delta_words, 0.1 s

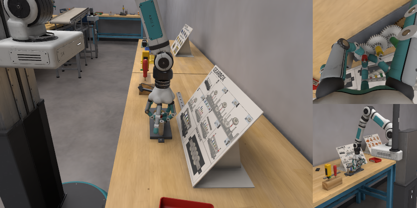R 33 457 779, 0 100 0, 99 0 14, 16, tips 0 -16 133, 113 -36 129, 9 13 134, -10 13 134, -113 -37 129. Base. Camera 1372, 2 44 90, 100 -3 0

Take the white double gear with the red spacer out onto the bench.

R left 1 close 15t500502497i498500501m498498497r502497497l503501503
